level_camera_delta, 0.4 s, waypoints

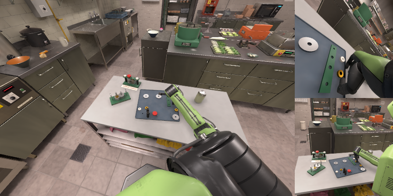R 223 615 510, 23 97 -10, 41 0 91, 19, tips 17 23 106, 17 71 108, 6 43 74, -10 40 66. Head -28 49. Camera 633, 0 75 66, 100 0 0

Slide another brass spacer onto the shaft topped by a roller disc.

R500516502501497501493t500504500i500495500m500500500r500500499
